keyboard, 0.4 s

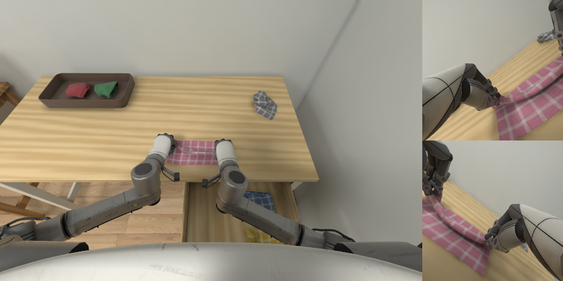R 33 644 381, -4 87 50, -7 -50 86, 0, tips 17 41 135, 26 53 135, 6 53 136, -11 52 132. L -160 641 404, 6 87 50, -10 50 -86, 0, tips 17 -44 135, 26 -56 136, 6 -50 135, -11 -52 131. Base. Head 0 56. Camera 1518, 0 83 56, 100 0 0

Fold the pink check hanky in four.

R> z32 thumb -5 -32 5 index 2 29 3 middle 0 26 2 ring 0 22 0 L> z32 thumb -4 33 5 index 1 -29 3 middle 1 -24 1 ring 0 -16 -1
